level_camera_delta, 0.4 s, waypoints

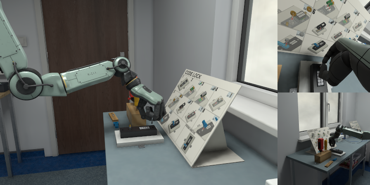R 53 324 819, 2 100 0, 94 -2 -33, 0, tips 22 45 129, 25 66 131, 8 52 83, -13 50 74. Base. Camera 398, 0 24 97, 100 1 0

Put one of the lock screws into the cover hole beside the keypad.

R503508498499501500500t500503499i500498498m500500500r500499501 B500500500
